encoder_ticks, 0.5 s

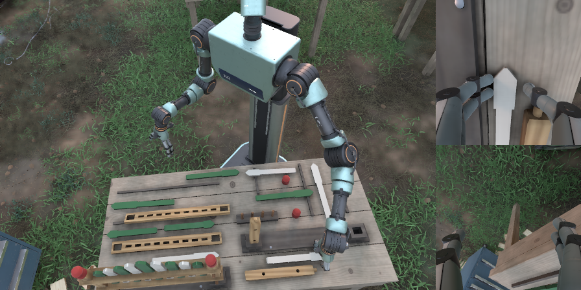R joints -6 9 109 1 -91 -90, 427 -308 59, 20 -14 -97, -2 99 -14, 126, tips 0 -75 146, 12 74 147, -12 74 147. L joints 5 49 59 50 -75 -159, 381 622 17, -2 1 -100, 71 70 -1, 44, tips 0 31 145, 12 -30 147, -12 -30 147. Torso joints 754. Base. Camera 825 564 1323, -38 -41 -82, -65 76 -8
1976,2153,3294,2060,1007,1026,126,0,-75,146,12,74,147,-12,74,147,2106,2600,2717,2616,1192,240,44,0,31,145,12,-30,147,-12,-30,147,754,0,0,2048

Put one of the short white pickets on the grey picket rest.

1977,2153,3292,2059,1007,1025,126,0,-75,146,12,74,147,-12,74,147,2110,2596,2710,2611,1195,237,35,0,23,144,12,-24,146,-12,-24,146,754,0,0,2048
